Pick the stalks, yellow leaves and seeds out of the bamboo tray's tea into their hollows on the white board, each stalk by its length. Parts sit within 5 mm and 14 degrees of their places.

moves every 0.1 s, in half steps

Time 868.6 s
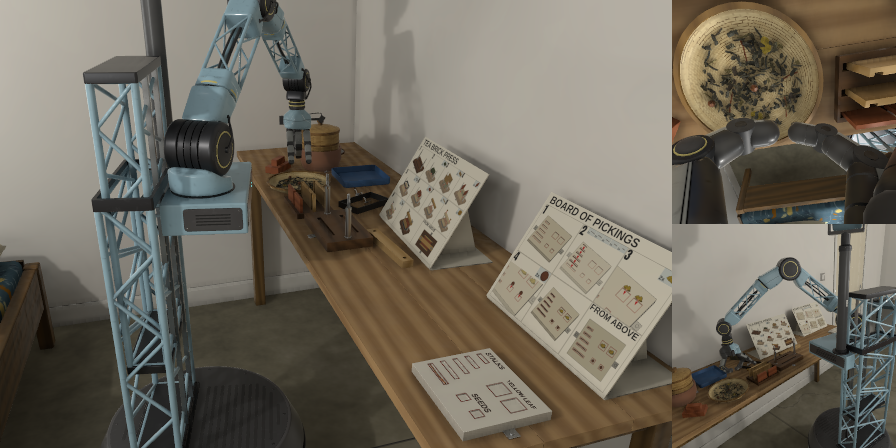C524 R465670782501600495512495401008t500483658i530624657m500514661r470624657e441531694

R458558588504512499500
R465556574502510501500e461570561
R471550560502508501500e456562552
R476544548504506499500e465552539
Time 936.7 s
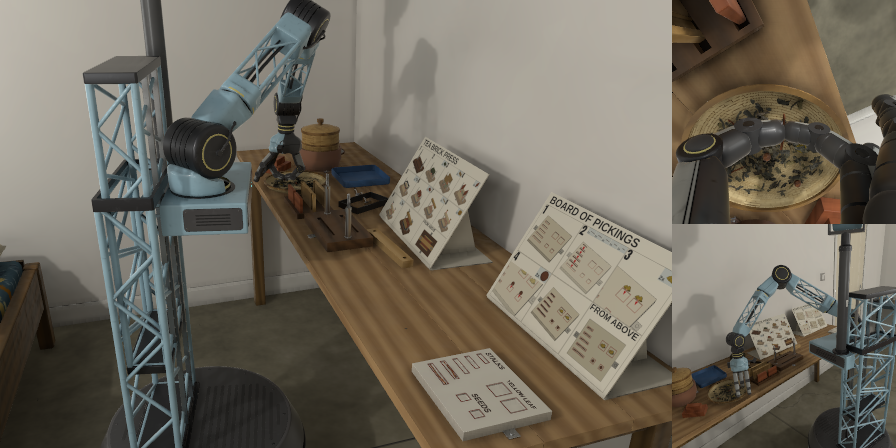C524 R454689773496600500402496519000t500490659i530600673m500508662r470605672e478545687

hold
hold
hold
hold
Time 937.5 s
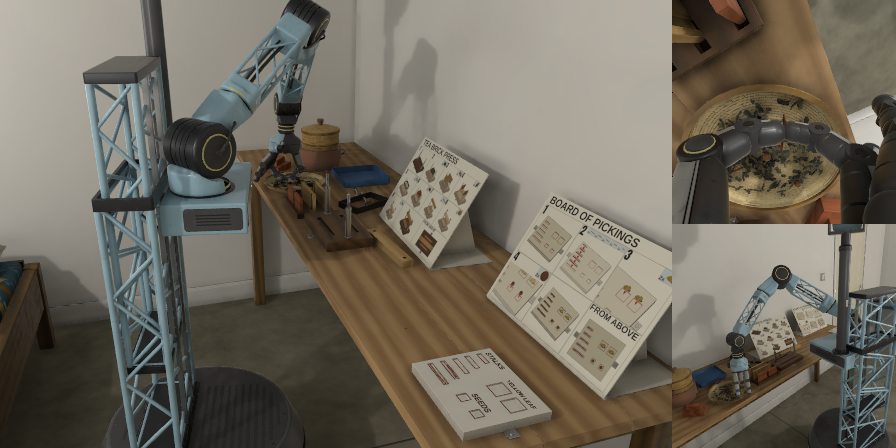C524 R454689773496600500402496519000t500490659i530600673m500508662r470605672e478545687

hold
R503478495500502500500e506490486
R508456485500504500500r500506496
R523442464500508500500t500504497i500501500
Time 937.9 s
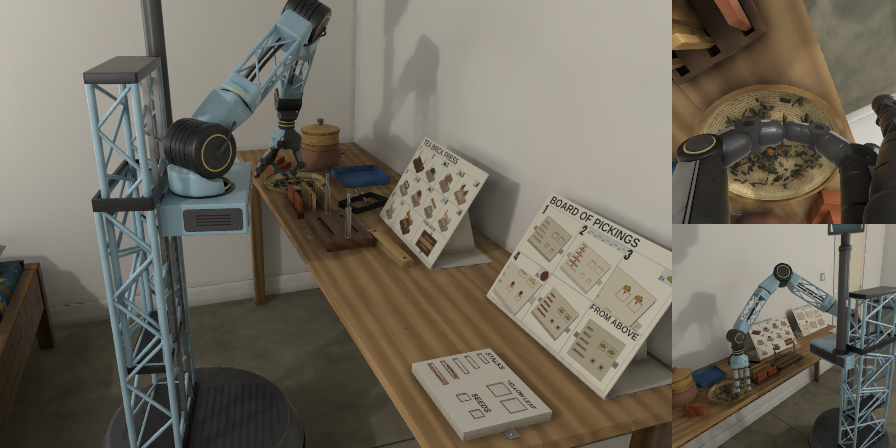C524 R455683771496600501402496521000t500490659i530600673m500508662r470607671e479542685

R538442442500512500500i500502499m500492495r500506496
R552444419500516500500i500502499
R560442402499520502500i500502499m500492496r500504497
R564442393499524502500i500502499
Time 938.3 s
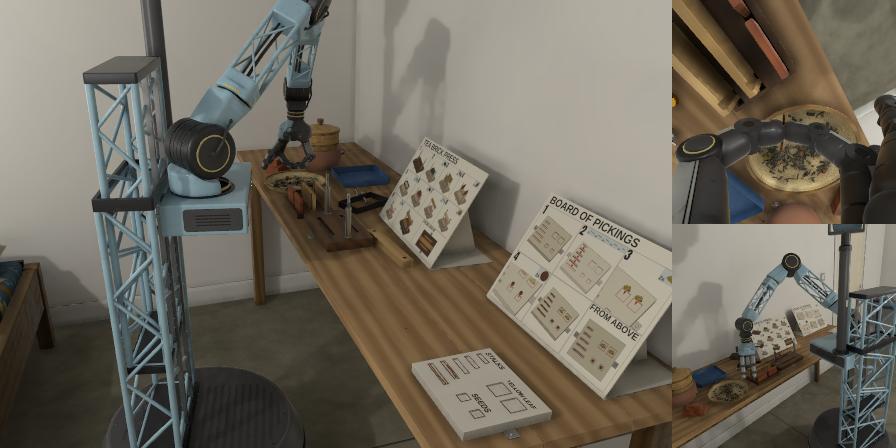C524 R466671754496600502406495533000t500489659i530603672m500508662r470611669e481529669

R567444390498526501500m500493496
R567446388498528501500
R566448386498530501500i500501499r500504497
R567454384498530501500
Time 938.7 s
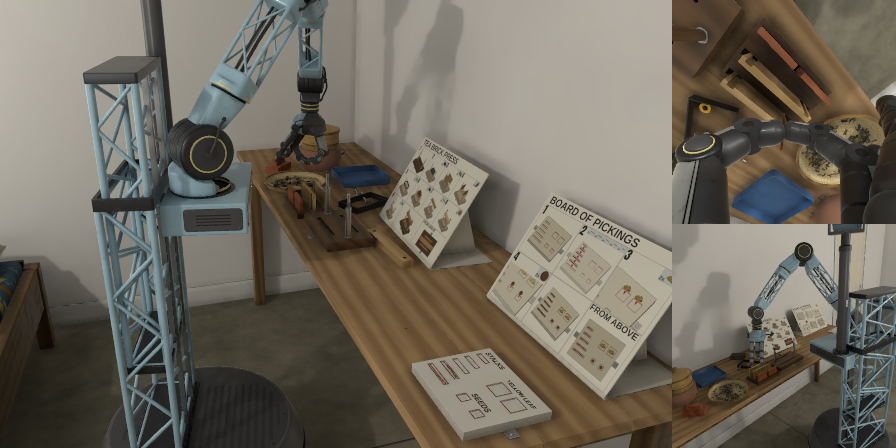C524 R480660731496600503414495551000t500489659i530604672m500508662r470610669e479514647

R567460382498532501500i500501499
R566468380499534502500
R568474377499536502500i500501500
R567480376498536501500
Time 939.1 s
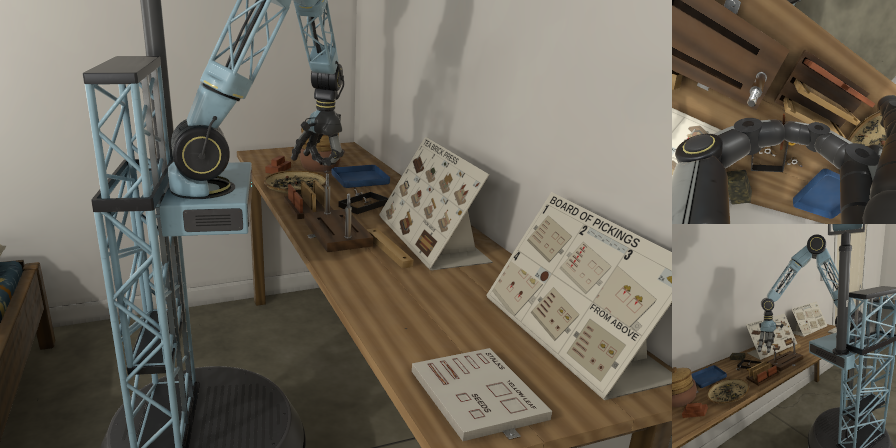C524 R493654705496600504430494571000t500489659i530605671m500508662r470610669e472504627

R565486376498538501500
R563490375498538501500
R562494373498540501500
R560494373498540501500
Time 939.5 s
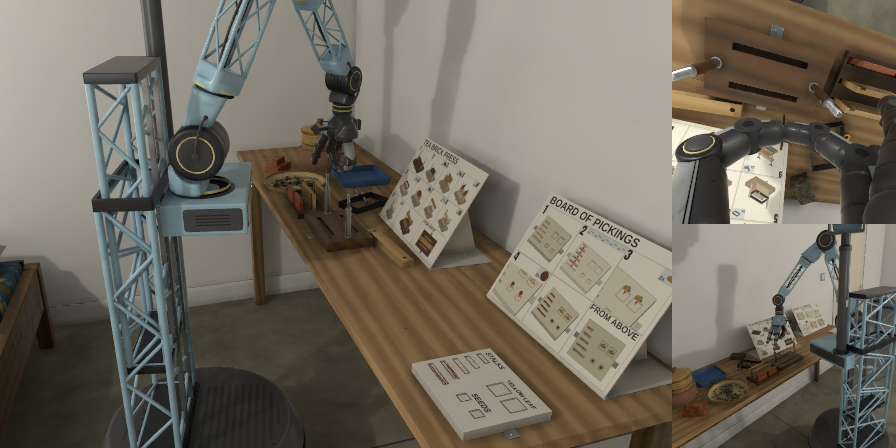C524 R506652679497600505452494588000t500489659i530605671m500508662r470610669e464499613

R560496373498540501500
R560494373498540501500
R558496372498540501500
R558496372498542501500
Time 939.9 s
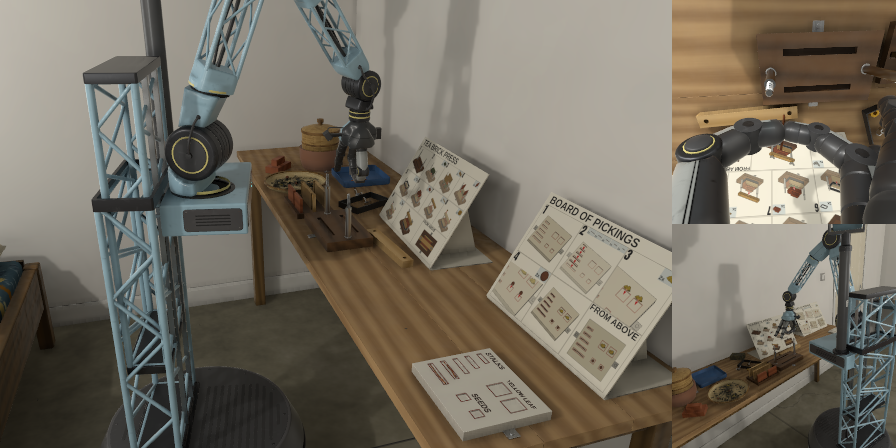C524 R518651653498600506479493598000t500489659i530605671m500508662r470610669e458496604

R555498370498542501500
R555500370498542499500
R551504370499542498500
R549514370499542498500
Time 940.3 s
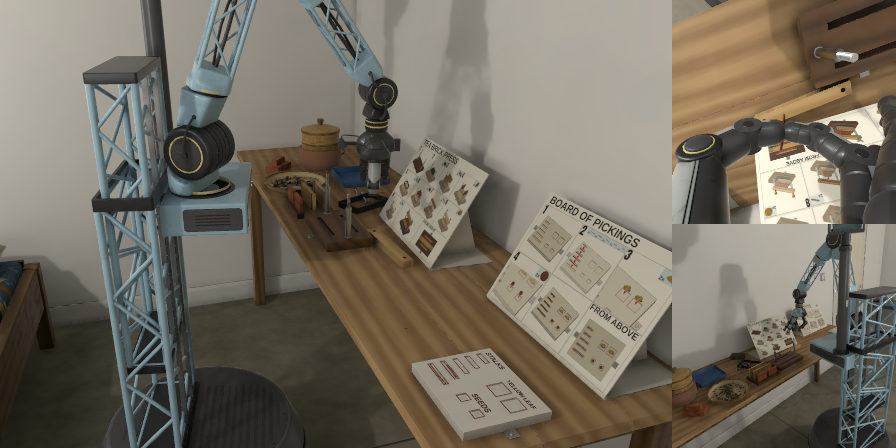C524 R529651626500600507510493599000t500489659i530605671m500508662r470610669e457496597

R547522369498542501500
R545528371498540501500
R545530371498540499500
R545532369498540499500
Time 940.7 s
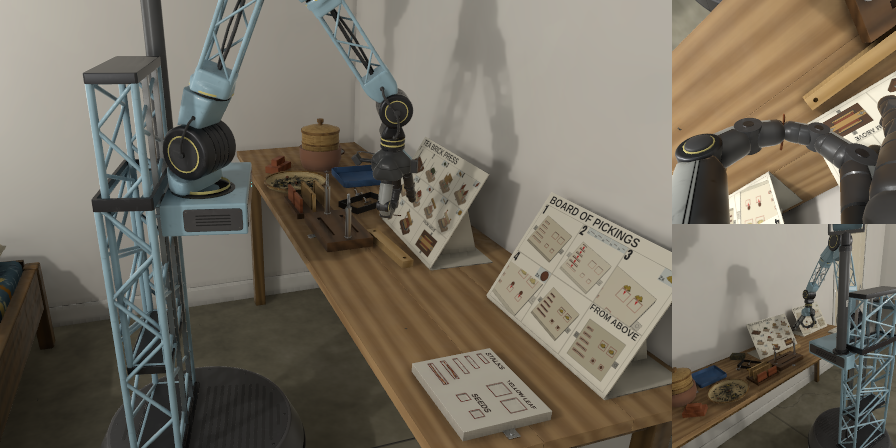C524 R538657599502600507538493592000t500489659i530605671m500508662r470610669e463499588

R543534370498540499500
R543534370499538498500
R541532370499536498500
R541532370498536499500
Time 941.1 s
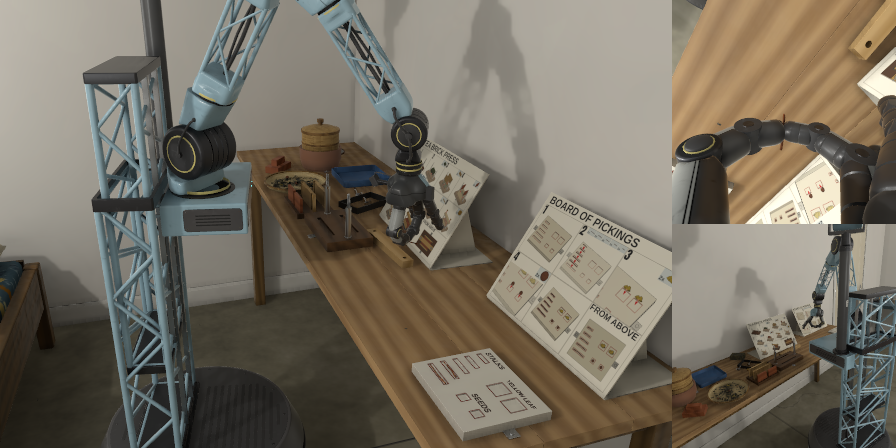C524 R546664572504600507561492579000t500489659i530605671m500508662r470610669e471504577

R539534371498536499500
R539534371498534501500
R536534368500532500500
R536534370499530498500
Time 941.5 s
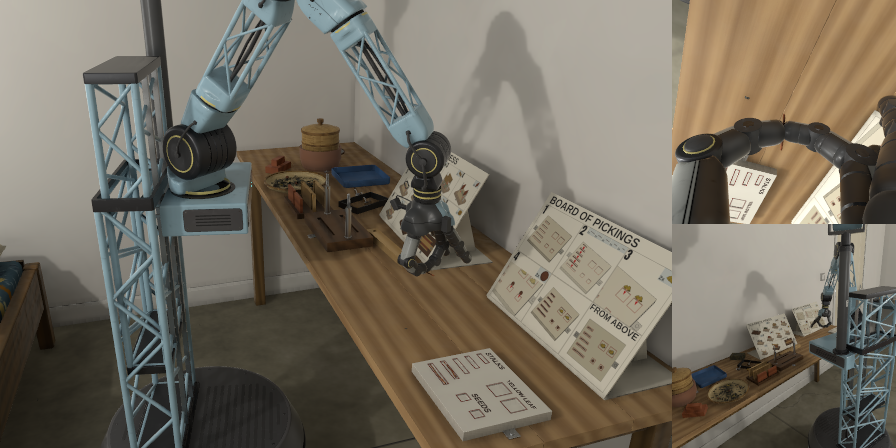C524 R553671545504600506579493561000t500489659i530605671m500508662r470611669e479512565

R534534368498530499500
R534532368498528499500
R533534371498526499500
R528536378499524498500
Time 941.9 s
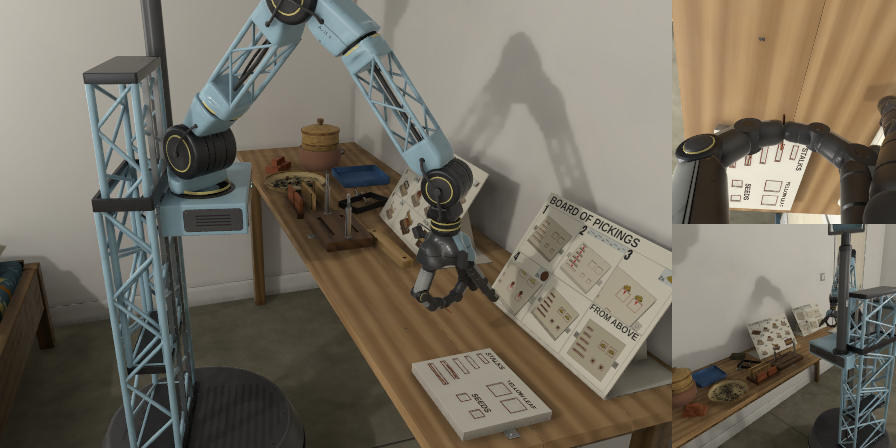C524 R560677518506600504589493545000t500489659i530605671m500508662r470611669e486522552

R527538389499520498500
R523542404498516499500
R520544422498512499500
R513546449498508499500
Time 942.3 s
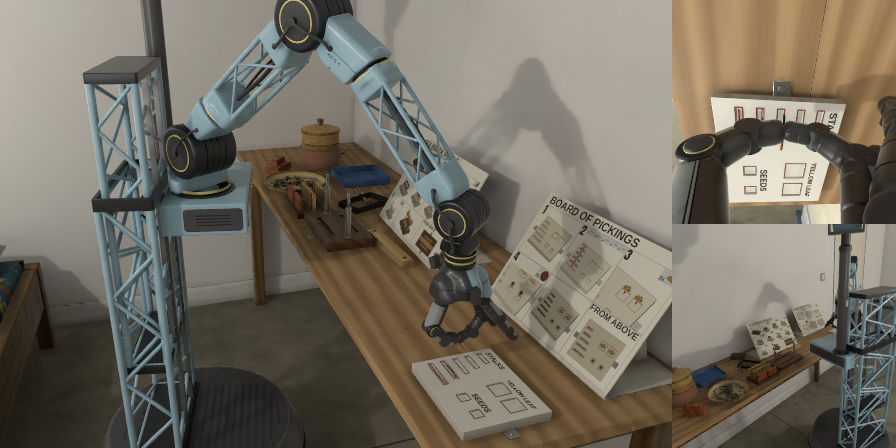C524 R564686499506600504594493535000t500489659i530605671m500508662r470611668e491534541

R508546469
R505540488
R501530498499500498500
R501520502
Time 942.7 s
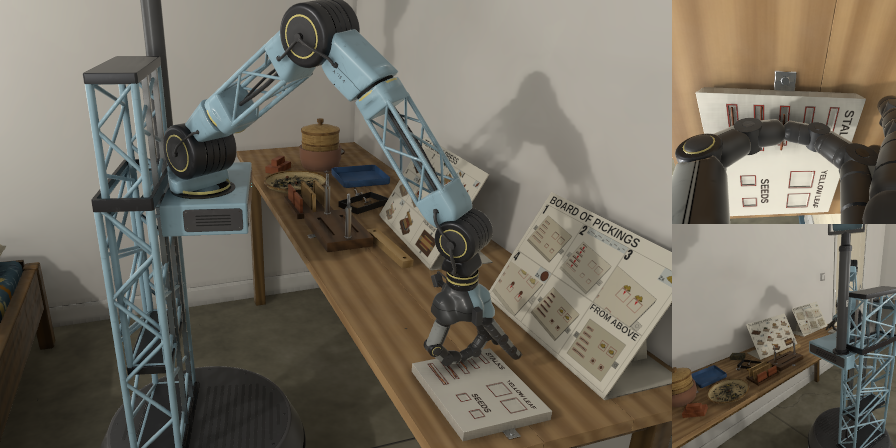C524 R565694496507600503594493534000t500489659i530605671m500508662r470611668e494540537

R501512502
R501506502
hold
hold
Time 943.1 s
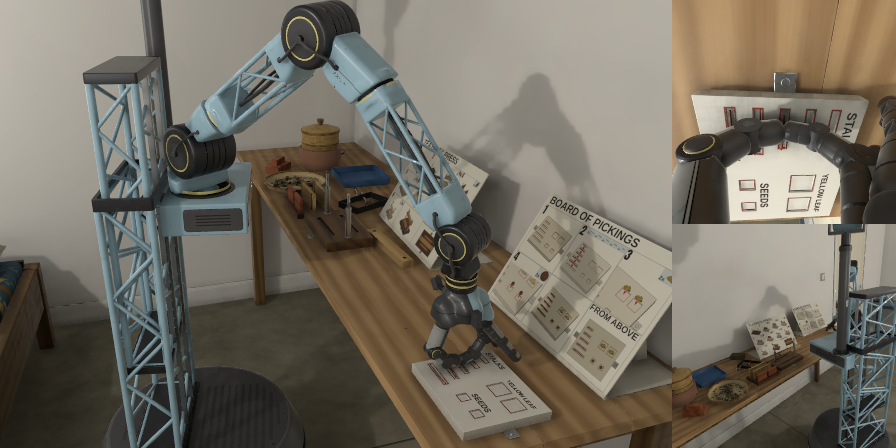C524 R565695496507600503594492534000t500489659i530605671m500508662r470611668e495541537

R501500502
hold
hold
hold
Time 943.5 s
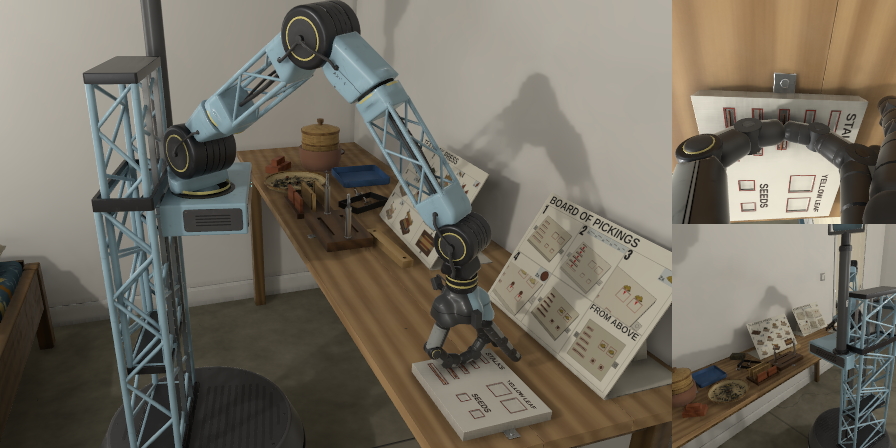C524 R565695496507600503594492534000t500489659i530605671m500508662r470611668e495541537

hold
hold
hold
hold
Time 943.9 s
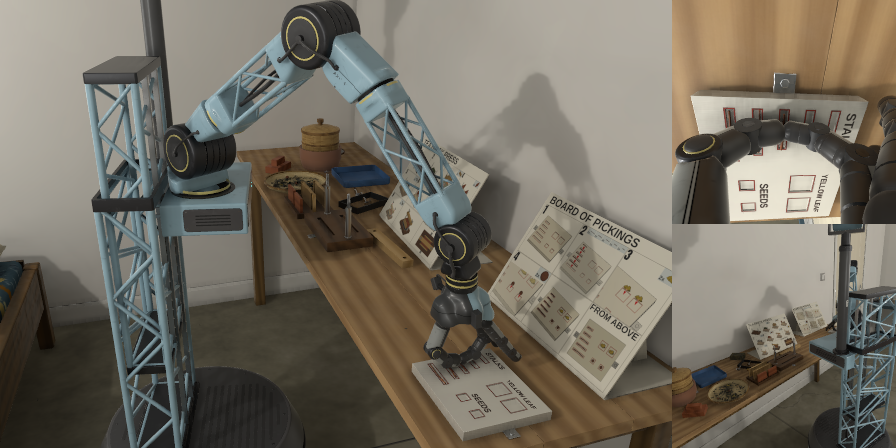C524 R565695496507600503594492534000t500489659i530605671m500508662r470611668e495541537

hold
Rt500504498r500504497
Rt500502498i500503498m500495497r500505496
Rt500498499i500511493m500500498r500505496
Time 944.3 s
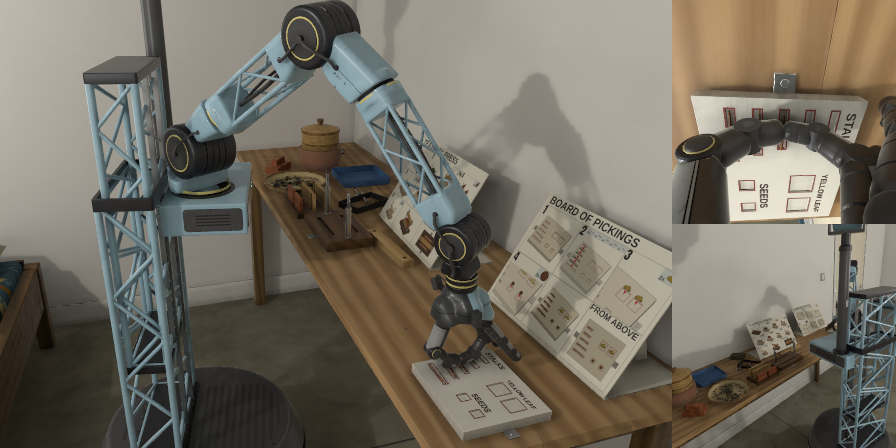C524 R565695496507600503594492534000t500489659i530607670m500508662r470612668e495541537

Rt500495499i500516489m500505498r500512490
Rt500495500i500515488m500506499r500513490
Rt500496500i500509492
Rm500503500r500505495
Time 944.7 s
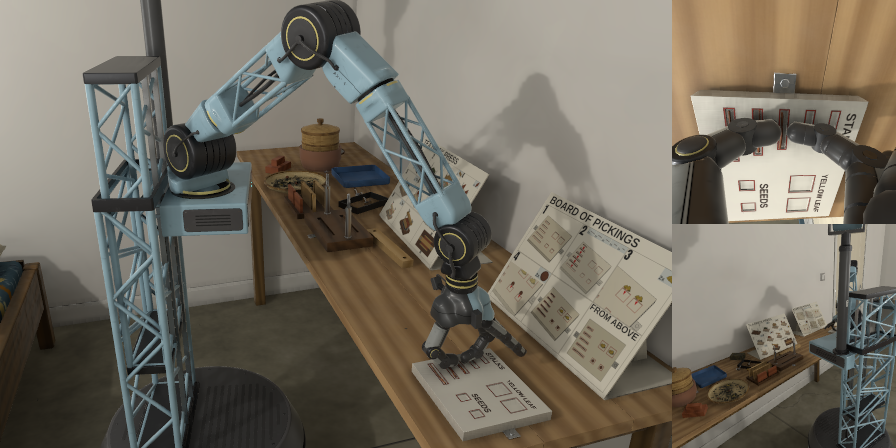C524 R565695496507600503594492534006t500484658i530623658m500513660r470623659e495541537

Rr500503497
hold
Ri500501500
hold
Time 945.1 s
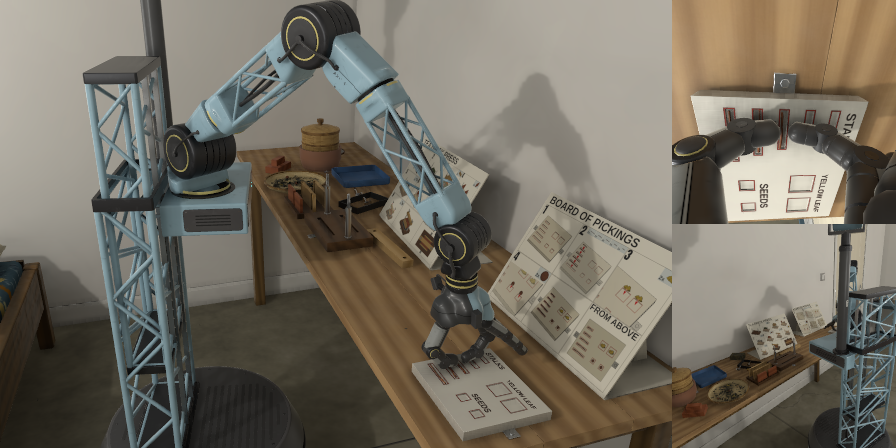C524 R565695496507600503594492534007t500484658i530625656m500514660r470625657e495541537

hold
hold
hold
hold
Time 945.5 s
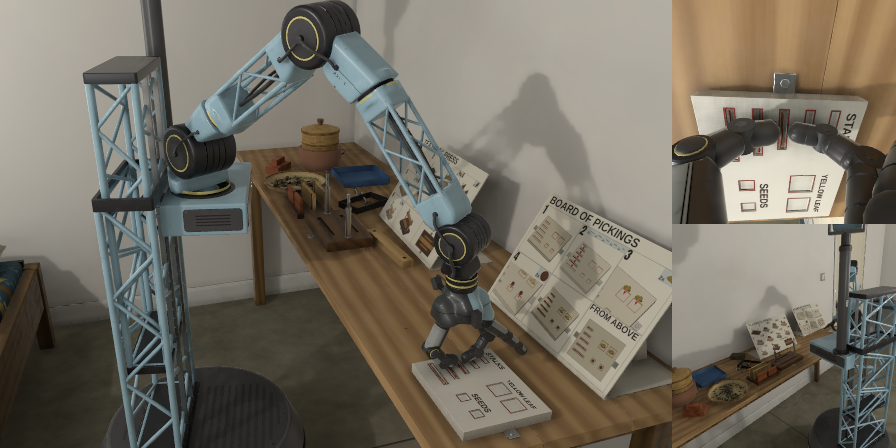C524 R565695496507600503594492534007t500484658i530625657m500514660r470625657e495541537

hold
hold
hold
hold
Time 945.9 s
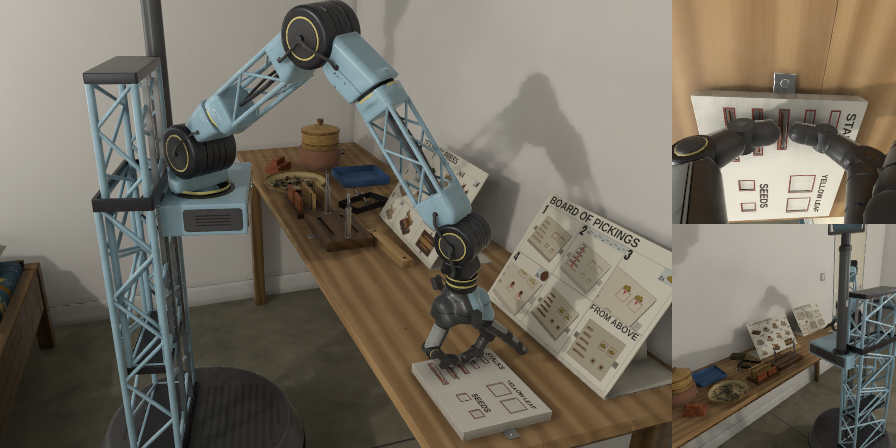C524 R565695496507600503594492534007t500484658i530625657m500514660r470625657e495541537

hold
hold
R499478502
R496458509
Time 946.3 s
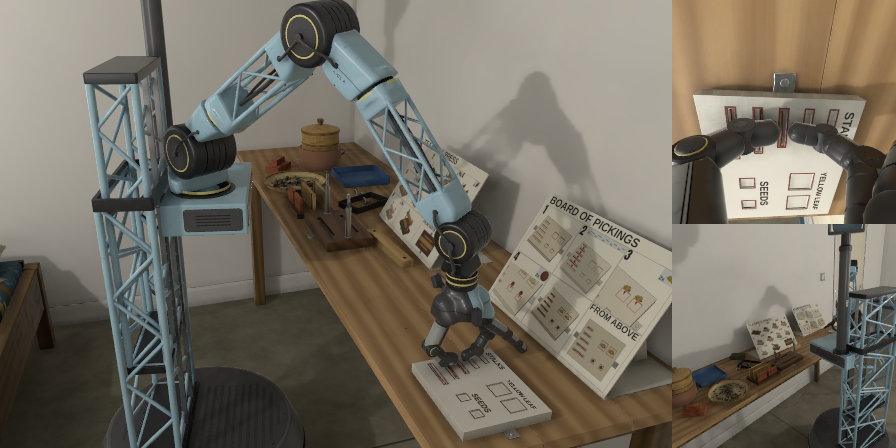C524 R565692496507600503594492534007t500484658i530625657m500514660r470625657e494540537

R489444534500502500500
R482448563500506500500
R476450592500508500500
R466454611501508502500
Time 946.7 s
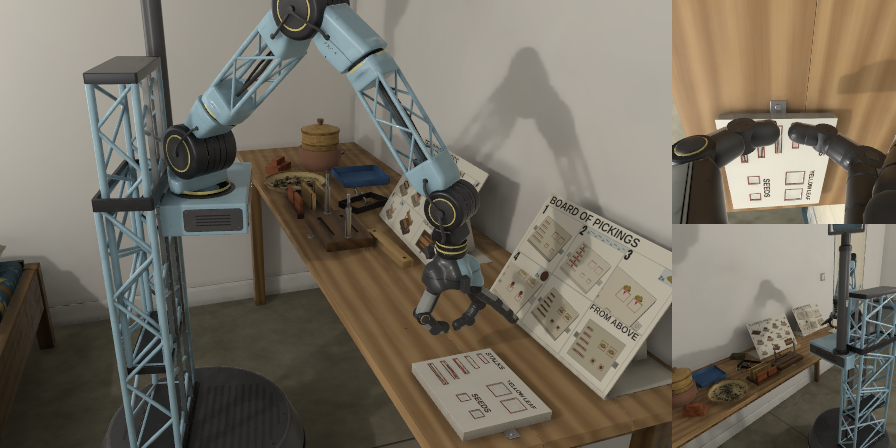C524 R561682511508600503595492530007t500484658i530625657m500514660r470625657e490529546

R463460620499508502500
R461466623501510502500
R462468627501512502500
R462468627501512502500
